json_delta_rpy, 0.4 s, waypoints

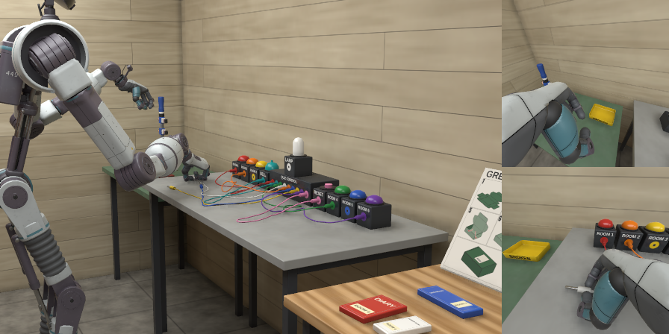R 698 243 -4, 3 47 -88, 99 -13 -4, 0, tips 25 42 131, 27 73 132, 9 53 89. L 595 554 300, 30 -36 -88, -76 -64 0, 10, tips 24 -37 133, 26 -80 135, 9 -54 93. Base. Camera -360 -2345 553, 45 87 -17, 89 -46 -1

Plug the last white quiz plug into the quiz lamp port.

{"right": {"position": {"x": -0.3, "y": -0.3, "z": 34.8}, "rotation": {"roll": 0.2, "pitch": -0.6, "yaw": 0.0}, "thumb": {"thumb_x": -0.2, "thumb_y": 2.7, "thumb_z": 0.4}, "index": {"index_x": 0.3, "index_y": -1.6, "index_z": 1.8}, "middle": {"middle_x": -0.1, "middle_y": 0.3, "middle_z": -6.6}}, "left": {"position": {"x": 0.0, "y": 0.0, "z": 1.0}, "rotation": {"roll": 0.0, "pitch": -0.1, "yaw": 0.0}, "thumb": {"thumb_x": -0.1, "thumb_y": 0.6, "thumb_z": 0.0}, "index": {"index_x": 0.0, "index_y": -0.5, "index_z": 0.3}, "middle": {"middle_x": -0.7, "middle_y": -0.5, "middle_z": -0.3}}}
